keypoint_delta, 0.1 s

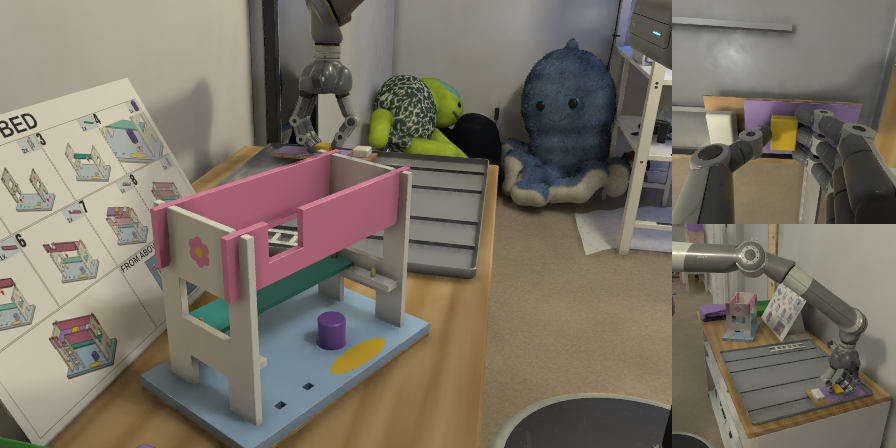R -23 384 1386, -3 99 -11, -97 0 24, 30, tips 0 -28 175, 30 23 177, 0 26 178, -30 23 177. Base. Camera 429, 0 39 92, 100 -1 0

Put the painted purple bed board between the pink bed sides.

R500498500485500504514500497t500522492i500490497m500485496r500490497
